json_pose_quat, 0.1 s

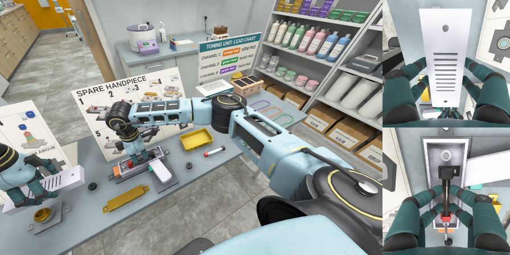R 493 -14 43, 0 0 -100, -100 -1 0, 7, tips 18 -11 131, 19 12 131, -19 12 130, -19 -12 131. L 473 245 121, 0 0 -100, 100 0 0, 52, tips 19 33 131, 19 -35 131, -19 -35 131, -19 33 131. Base. Camera 125 -38 536, 61 -34 -72, -49 -87 0
{"right": {"position": [0.493, -0.014, 0.043], "rotation": [0.002, 0.712, -0.702, 0.000], "gripper": 0.007, "thumb": [0.018, -0.011, 0.131], "index": [0.019, 0.012, 0.131], "middle": [-0.019, 0.012, 0.130], "ring": [-0.019, -0.012, 0.131]}, "left": {"position": [0.473, 0.245, 0.121], "rotation": [0.001, 0.706, 0.708, -0.001], "gripper": 0.052, "thumb": [0.019, 0.033, 0.131], "index": [0.019, -0.035, 0.131], "middle": [-0.019, -0.035, 0.131], "ring": [-0.019, 0.033, 0.131]}, "base": [0.000, 0.000, 0.000]}

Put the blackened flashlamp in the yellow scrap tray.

{"right": {"position": [0.492, -0.015, 0.053], "gripper": 0.000, "thumb": [0.018, -0.002, 0.127], "index": [0.019, -0.002, 0.124], "middle": [-0.019, -0.003, 0.124], "ring": [-0.019, 0.005, 0.123]}, "left": {"position": [0.472, 0.245, 0.122], "rotation": [0.000, 0.706, 0.708, 0.000], "gripper": 0.038, "thumb": [0.018, 0.021, 0.129], "index": [0.021, -0.014, 0.127], "middle": [-0.017, -0.014, 0.126], "ring": [-0.017, 0.013, 0.127]}}
